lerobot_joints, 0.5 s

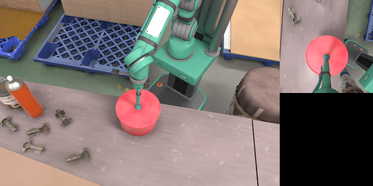R joints -9 9 17 90 -20 73 -142, 579 85 1006, 2 1 -100, -77 -64 -3, 40. Torso joints 539. Camera 981 400 1868, -45 -34 -82, -61 79 1
{"j1.pos": -9.0, "j2.pos": 9.3, "j3.pos": 17.2, "j4.pos": 89.8, "j5.pos": -19.8, "j6.pos": 73.2, "j7.pos": -141.6, "grip.pos": 100, "t1.pos": 538.8}

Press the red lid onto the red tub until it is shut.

{"j1.pos": -9.0, "j2.pos": -5.6, "j3.pos": 17.2, "j4.pos": 99.4, "j5.pos": -17.5, "j6.pos": 65.8, "j7.pos": -139.1, "grip.pos": 100, "t1.pos": 538.9}
